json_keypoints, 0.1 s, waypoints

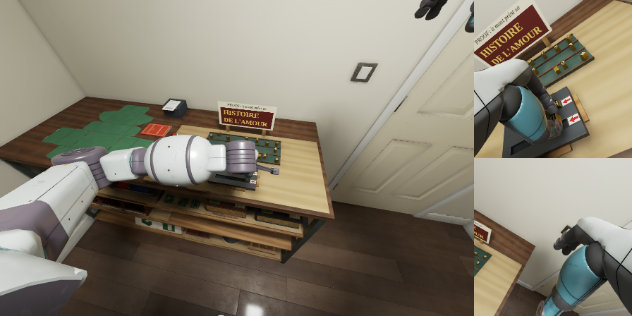R 630 -289 583, 0 0 -100, 100 0 0, 119, tips 21 -14 152, 30 130 154, 6 130 155. L 568 53 79, 1 2 -100, -100 -4 -1, 3, tips 21 -41 153, 24 -73 155, 9 -55 79. Base. Head 12 47. Camera 153 16 626, 66 14 -74, 20 -98 0
{"right": {"points": [630.2, -289.4, 703.2, 560.7, -289.4, 583.2, 699.7, -289.1, 583.2], "thumb": [21.3, -13.6, 151.9], "index": [30.0, 129.6, 153.6], "middle": [5.7, 130.3, 154.5]}, "left": {"points": [567.0, 51.4, 199.1, 556.7, 52.8, 79.0, 579.3, 53.6, 79.2], "thumb": [21.0, -41.2, 152.6], "index": [24.2, -73.1, 155.1], "middle": [8.8, -55.4, 79.0]}, "base": [0.0, 0.0, 0.000], "head": [0.203, 0.826]}

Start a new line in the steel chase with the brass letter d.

{"right": {"points": [630.1, -289.5, 703.3, 560.7, -289.5, 583.3, 699.7, -289.2, 583.4]}, "left": {"points": [567.3, 51.1, 195.6, 557.7, 53.2, 75.5, 577.7, 53.7, 75.6], "thumb": [22.3, -52.0, 149.5], "index": [25.9, -61.5, 151.5], "middle": [8.8, -55.5, 79.0]}, "base": [0.3, -0.5, 0.000]}
